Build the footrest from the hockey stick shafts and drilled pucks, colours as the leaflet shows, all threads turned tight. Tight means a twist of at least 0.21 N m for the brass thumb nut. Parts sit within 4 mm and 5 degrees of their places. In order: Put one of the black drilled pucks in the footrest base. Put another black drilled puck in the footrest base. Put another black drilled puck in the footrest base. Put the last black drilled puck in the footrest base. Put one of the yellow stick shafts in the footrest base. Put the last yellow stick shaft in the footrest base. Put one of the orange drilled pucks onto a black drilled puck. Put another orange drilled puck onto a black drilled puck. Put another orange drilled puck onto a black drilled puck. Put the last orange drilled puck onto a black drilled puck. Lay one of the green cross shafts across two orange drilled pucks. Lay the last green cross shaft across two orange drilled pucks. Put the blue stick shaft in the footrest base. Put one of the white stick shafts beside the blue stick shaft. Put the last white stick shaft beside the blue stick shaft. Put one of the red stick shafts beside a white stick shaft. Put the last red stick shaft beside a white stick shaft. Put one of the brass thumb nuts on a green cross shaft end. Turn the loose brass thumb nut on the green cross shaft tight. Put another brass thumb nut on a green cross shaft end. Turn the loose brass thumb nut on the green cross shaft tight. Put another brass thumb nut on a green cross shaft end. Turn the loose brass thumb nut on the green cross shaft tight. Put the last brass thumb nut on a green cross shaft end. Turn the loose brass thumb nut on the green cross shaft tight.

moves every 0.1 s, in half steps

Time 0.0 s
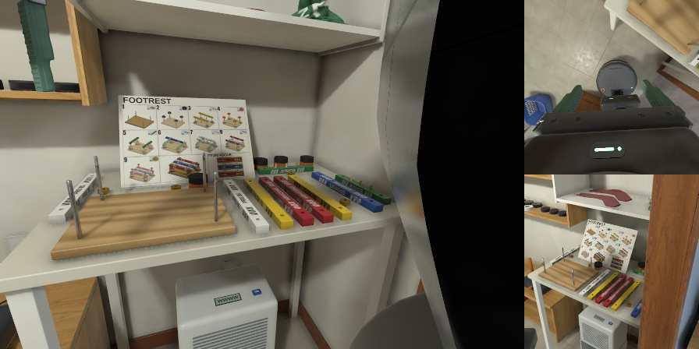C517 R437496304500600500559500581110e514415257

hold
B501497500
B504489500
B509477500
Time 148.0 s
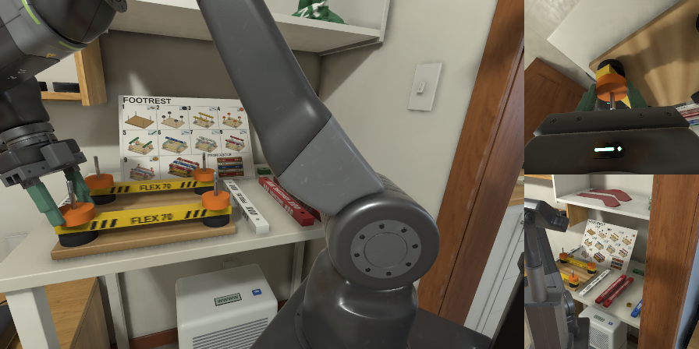C517 R419549354538592493518500598052e471447332

hold
R502498501
hold
hold
hold
R503498499500500500512
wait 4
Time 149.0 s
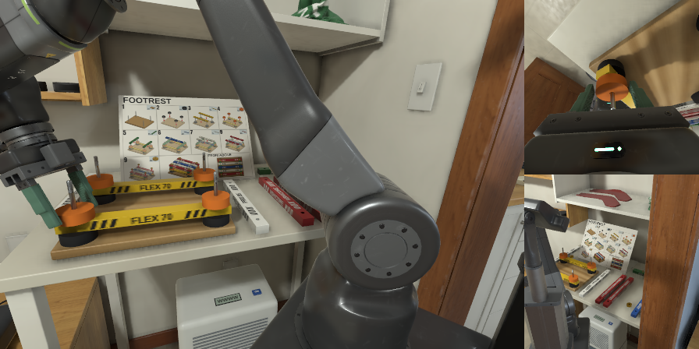C517 R419549353538592493518500598065e471447332

hold
R502488501
R504458502
R508430506
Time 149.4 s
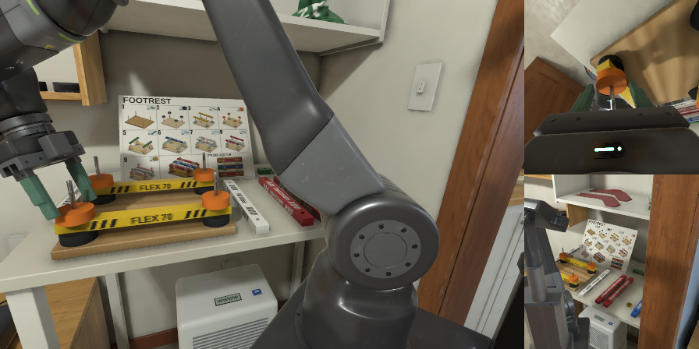C517 R419543354538592493518500598065e473445332

R518412519500496504500
R531412535502492505500
R547428553501492507500
R557454569499492506500
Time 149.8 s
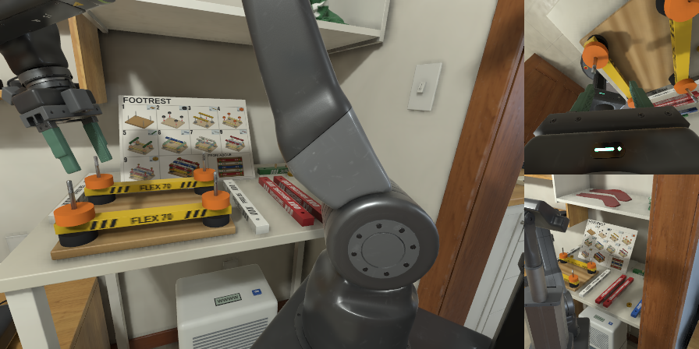C517 R426527363534594495513500599065e484438333

R566480579499490506500
R570496580502490505500
R572500581502492505500
R572500581501492507500
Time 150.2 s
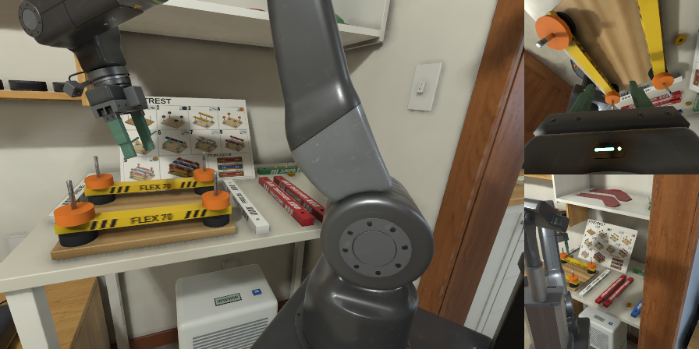C517 R441526381530595497507501600065e495434338

R571500583501490507500
R571500583501490507500
R570500580501492507500
R570502580502492505500
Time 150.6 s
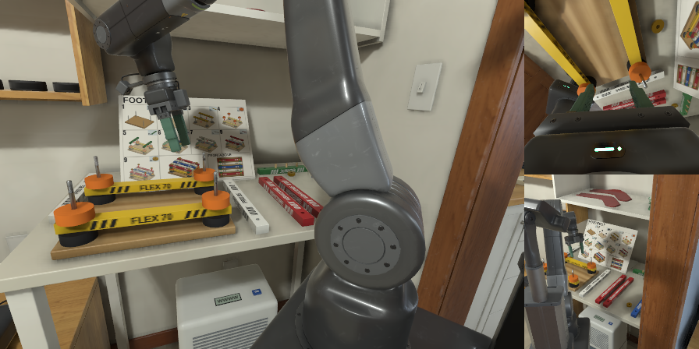C517 R456526400525597499500501600065e503431343

R569502582502490505500
R570504580501490507500
R570508580501492507500
R570514580502492505500
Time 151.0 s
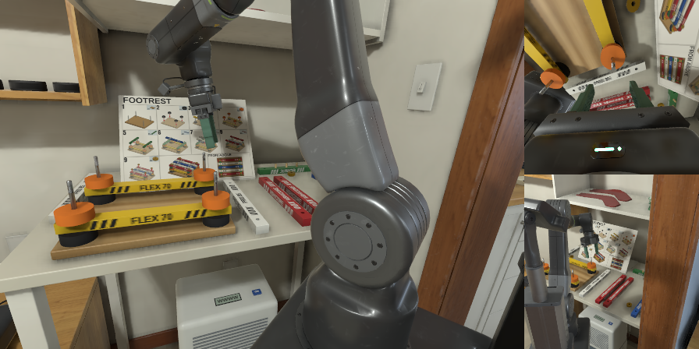C517 R471528418520598501493501600065e508431348

R567516582502490505500
R568516580499490506500
R568516580499492506500
R568516580501492507500
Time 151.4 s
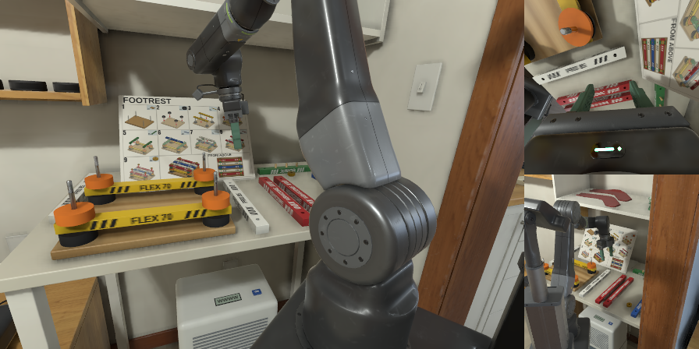C517 R486532436514599501486501599065e511433358

R568516580501492507500
R568516580499492506500
R568516580500490504500
R568516580500490504500
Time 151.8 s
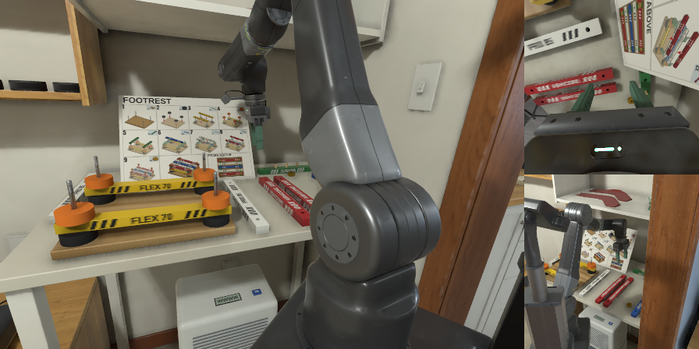C517 R500535455510600502479501598065e514438370

R567516577499492506500
R567516577499492506500
R569514578501492507500
R567514577501492507500
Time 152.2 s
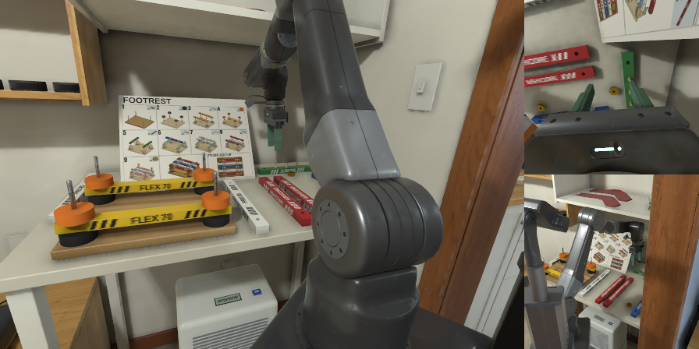C517 R515539473504600501473500596065e518445384

R568516575499490506500
R560514568499492506500
R546510550500494504500
R529504532
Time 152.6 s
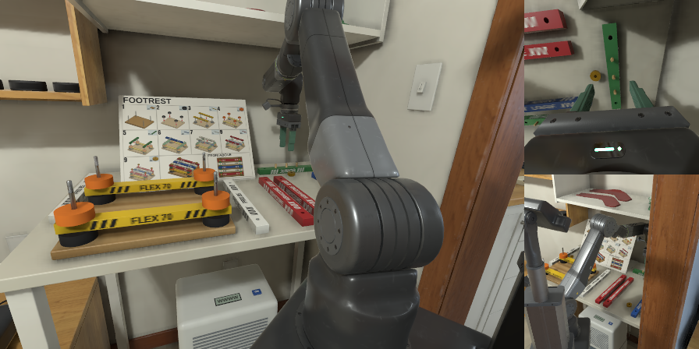C517 R527542486500600500467500595065e524454397

R513500515500498500500
R503498503
R501500498
hold
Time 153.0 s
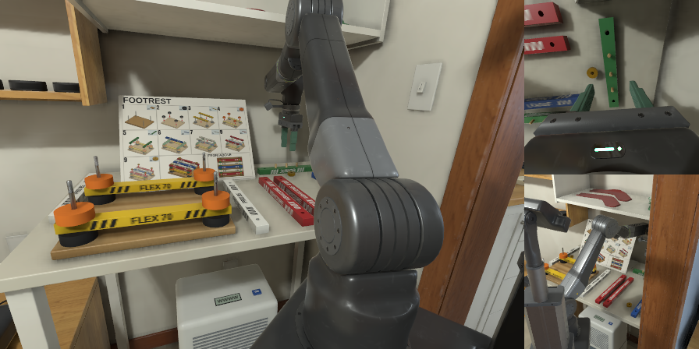C517 R528543488500600500467500594065e525456399

hold
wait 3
R498496495
R499496493
hold
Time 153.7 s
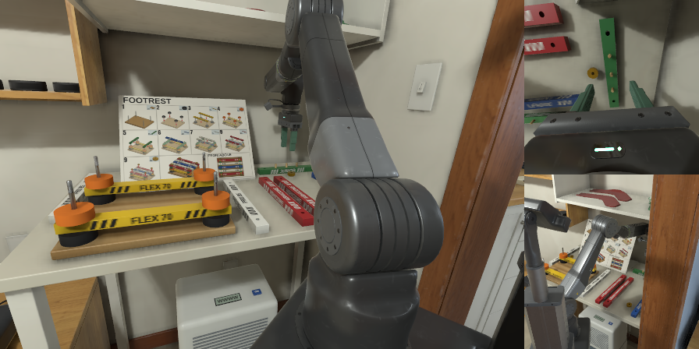C517 R528542487500600500467500594065e525456399

hold
R499516497500500500476
R499534497
R499542497
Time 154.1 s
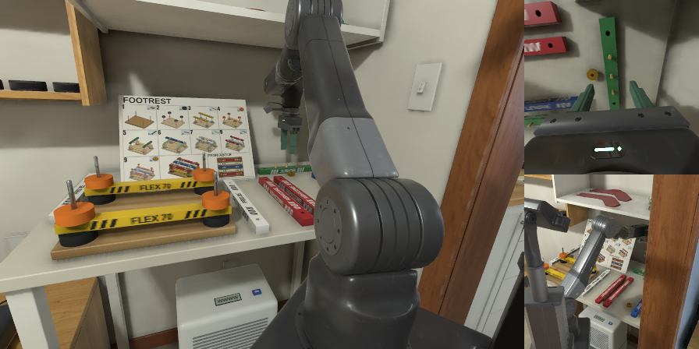C517 R527546487500600500467500594065e524457400

R502542496
R502542496
R501542498
R499540497
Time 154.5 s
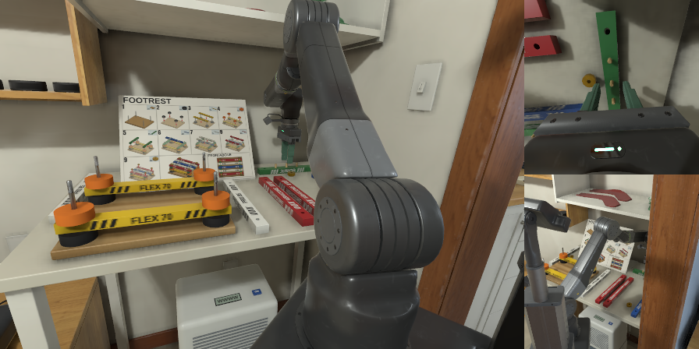C517 R528556487500600500467500594041e524460403

R499540497
R500536496
R502528496
R501512498
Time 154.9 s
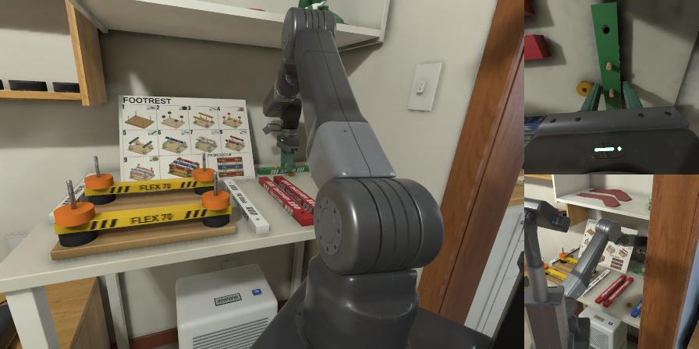C517 R527564487500600500467500594041e523462405

R501502498
hold
hold
R499498497500500500460
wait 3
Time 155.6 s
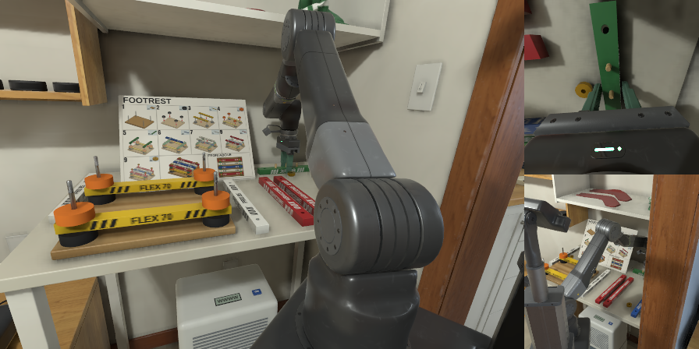C517 R527565487500600500467500594029e523463405

hold
hold
R502486496
R502466496
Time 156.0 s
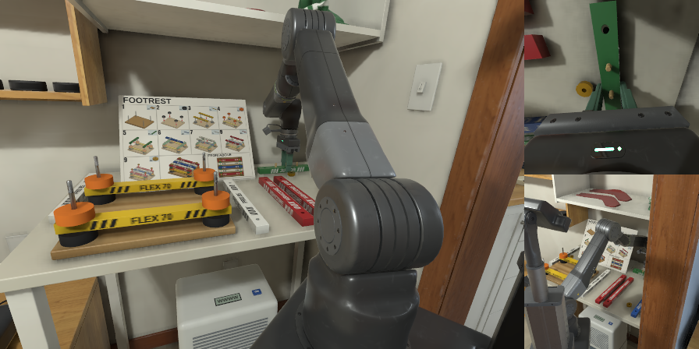C517 R527563487500600499467501594029e523462405

R502442486502508501500
R500418465502524501500
R499408443500534500500
R495412430500538500500
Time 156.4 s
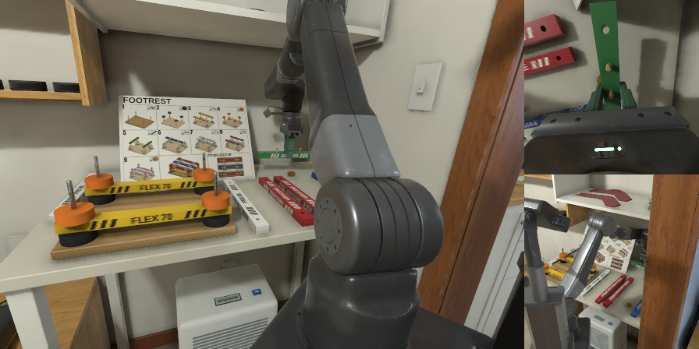C517 R527546479500600501485499599029e525452395

R492430418498540499500
R487452405498540499500
R482470396500540500500
R477480392500540500500
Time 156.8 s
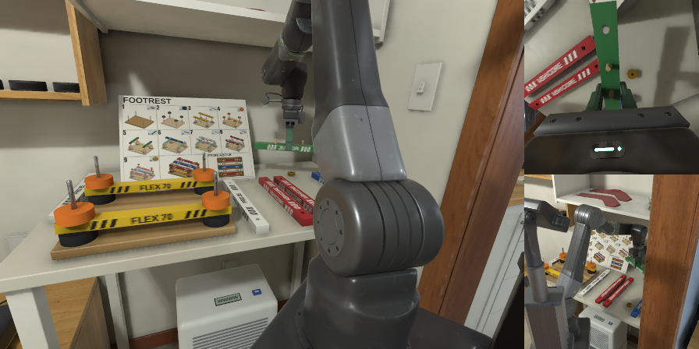C517 R524537458500600501516499599029e525439376

R470484393497540501500
R462486396497540501500
R454486399500540500500
R446484403500540500500
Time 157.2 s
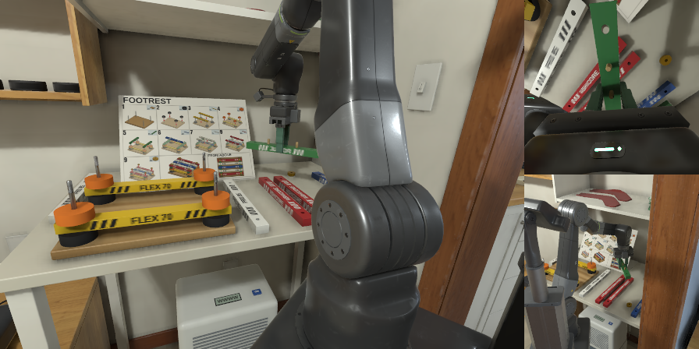C517 R516534435500600501546499589029e525430357

R440484406497540501500
R436486411499540502500
R429486417500540500500
R423484421500540500500
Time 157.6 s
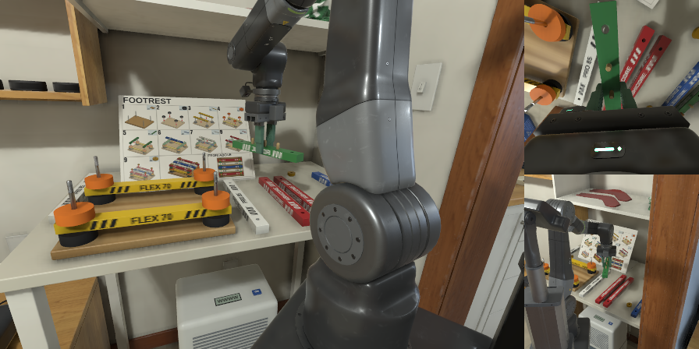C517 R501531416501600501571499570029e526426341

R416484427499540502500
R412486431499538502500
R409488439497536501500
R407490444499536502500
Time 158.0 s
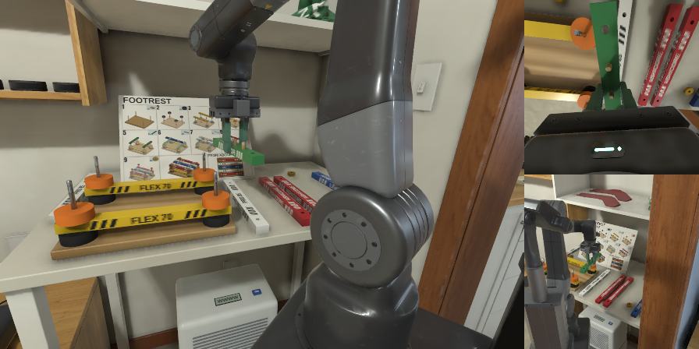C517 R482528401501600500588499547029e527425333

R415494454499532502500
R436500466499524502500
R460502481499514502500
R483500495
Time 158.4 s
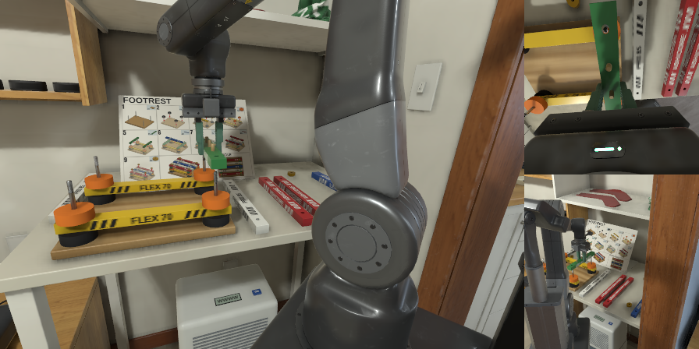C517 R470528395500600500594500533029e524426333

R496498500
hold
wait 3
R501500503
hold
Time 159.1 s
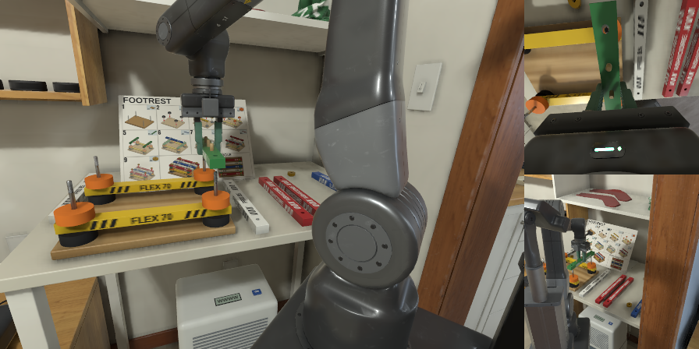C517 R470528395500600500594500533029e524426333

R500500500
hold
hold
R500504500
R500508500
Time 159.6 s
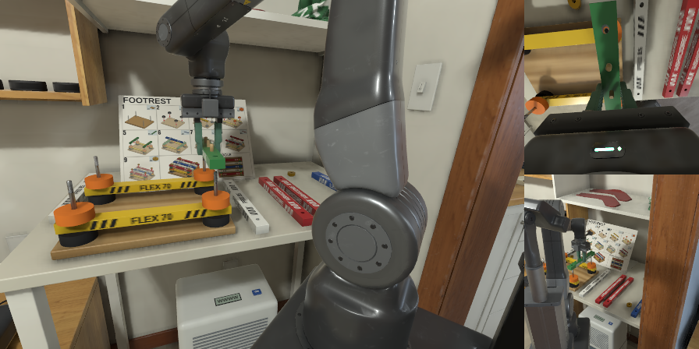C517 R470529395500600500594500533029e523426334

R502512501
R502514501
R501518498
R501520498
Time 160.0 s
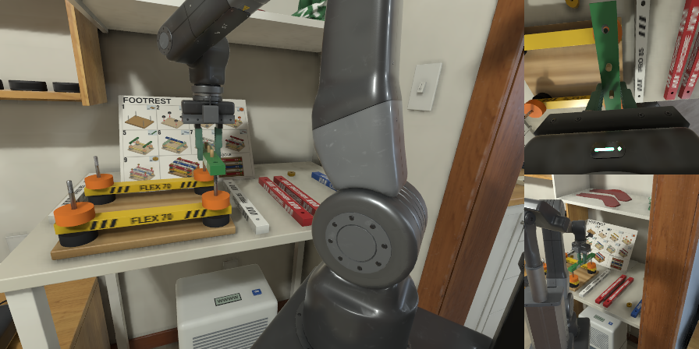C517 R470532396500600500594500533029e522426335

R501512498
hold
hold
R500516500
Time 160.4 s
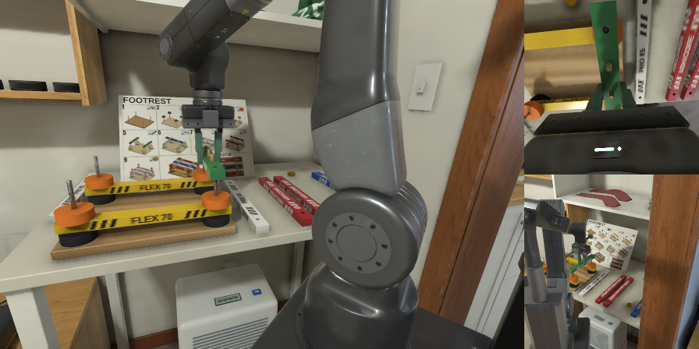C517 R470535395500600500594500533029e521426335

R500532500
R500540500
R501540498
R501532498
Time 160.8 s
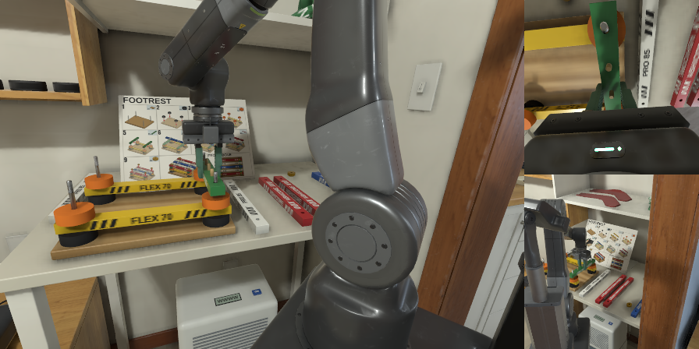C517 R470544396500600500594500533029e517427339

R501518498
R503508499
hold
hold
R501498498500500500500
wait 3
R500500500500500500512
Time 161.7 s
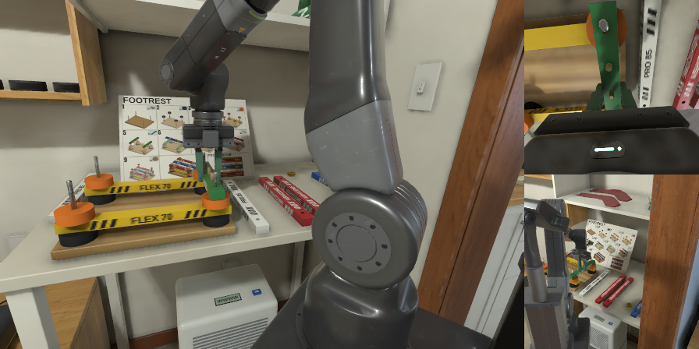C517 R470545395500600500594500533029e515428340

hold
hold
hold
hold
hold
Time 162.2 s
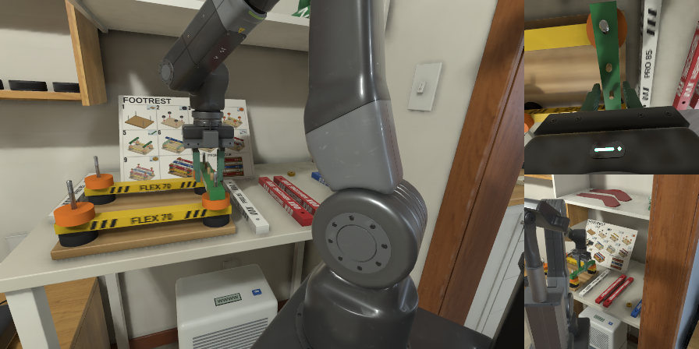C517 R470545396500600500594500533041e515428340

R503486499
R503458499
R508434501
R525430509501500498500
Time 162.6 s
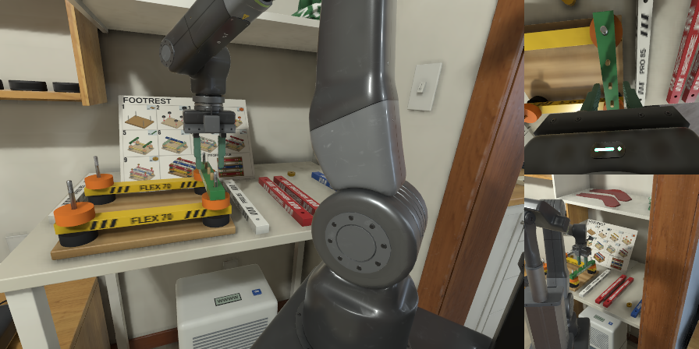C517 R471535396500600500594500533041e520427336

R549448517
R576480531502500496500
R595504537
R602510540502500496500
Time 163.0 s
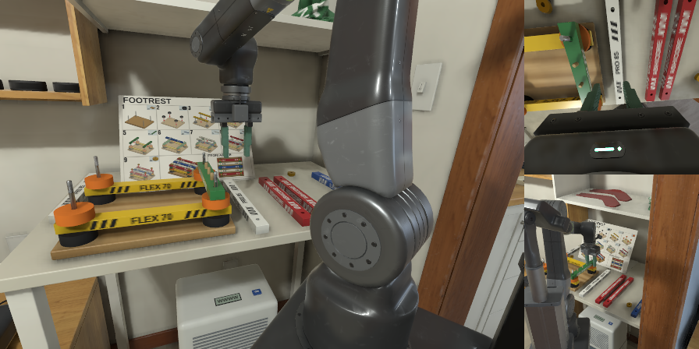C517 R489531403501600501594499533041e527425334

R604512541502500494500
R602512540501500494500
R602512540501500494500
R604512541502500494500
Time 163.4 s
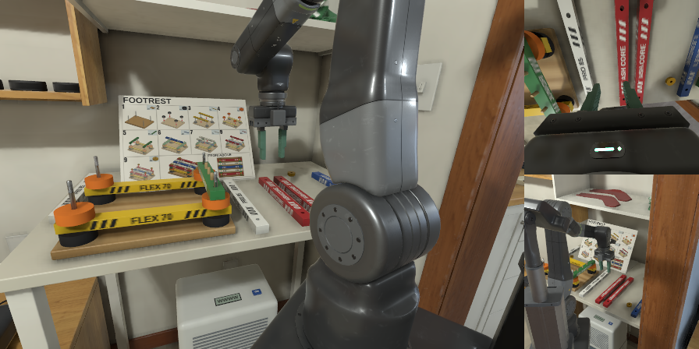C517 R511534413505600501594495533041e529425336

R604512541502500494500
R602512540502500494500
R602512540502500494500
R604512541502500494500
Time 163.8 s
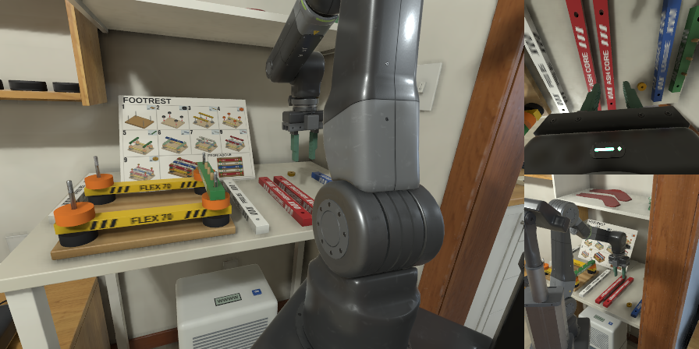C517 R534536422507600502594492533041e531426342

R604512541503500493500
R602512540
R602512540502500494500
R604512541502502494500
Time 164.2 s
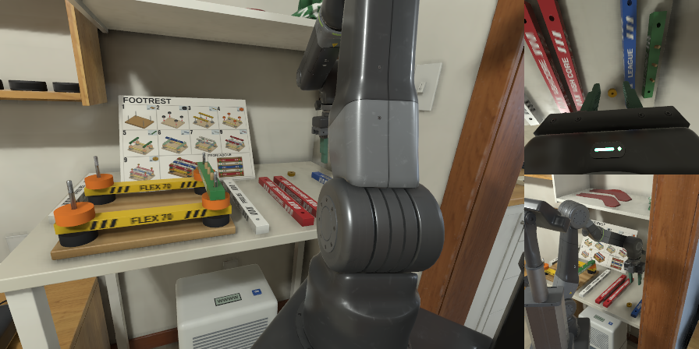C517 R556539431510599504594489533041e535428353

R602510542502502494500
R602510542502500494500
R593510536502500494500
R571508527502500494500
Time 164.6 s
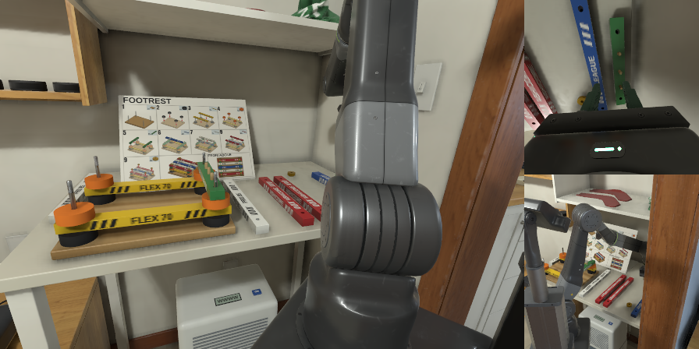C517 R577541440513599505594486532041e542432364

R545504517
R520502509
hold
hold
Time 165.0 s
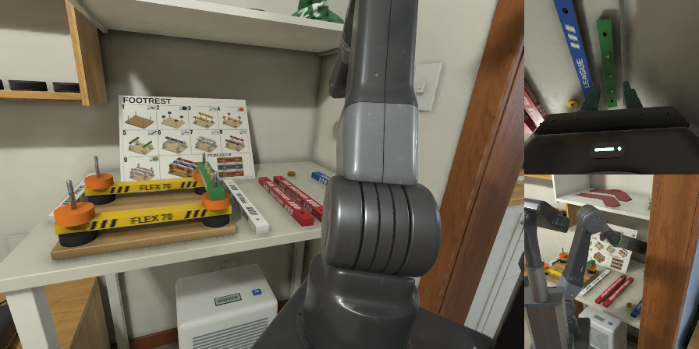C517 R582542442514599505594485532041e544434367

hold
hold
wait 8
R501520498
R503546499
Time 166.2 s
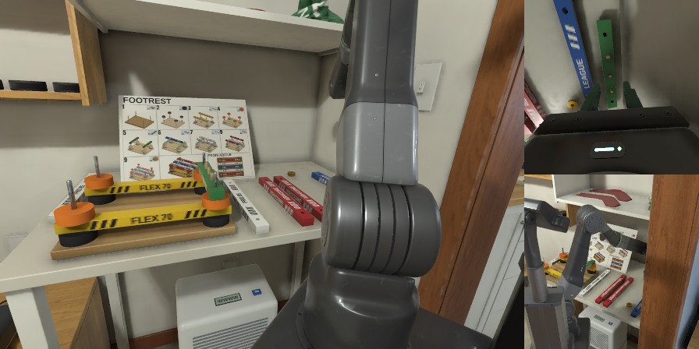C517 R582544442514599505594485532041e544434368

R504564502
R504570502
R504564500
R503550499
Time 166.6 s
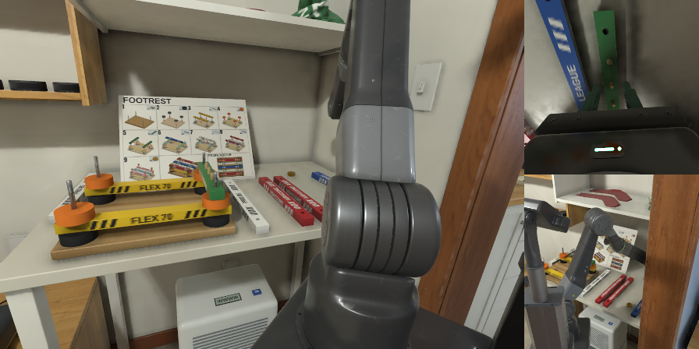C517 R583558442514599505594485532041e546439376

R501536498
R499524497
R498510499
R498502499
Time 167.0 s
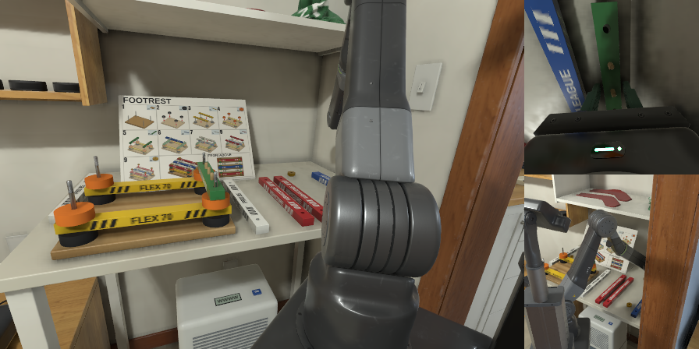C517 R583564442514599505594485532041e547441380

hold
hold
R501498498500500500460
hold
hold
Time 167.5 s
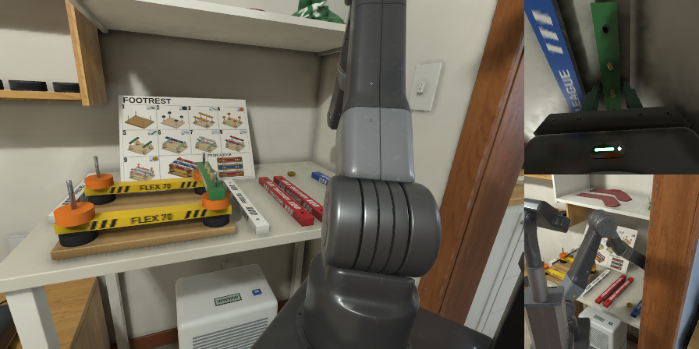C517 R583564442514599505594485532041e547441380

hold
hold
R498500499
R496492498
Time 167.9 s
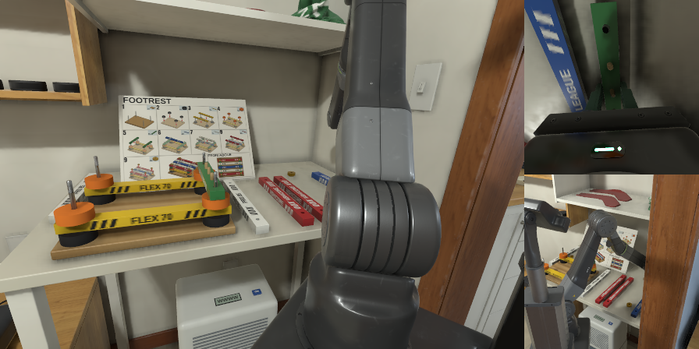C517 R583564442514599505594485532029e547441380

R494474498
R474458489
R437452475500500500500
R411456464499500502500
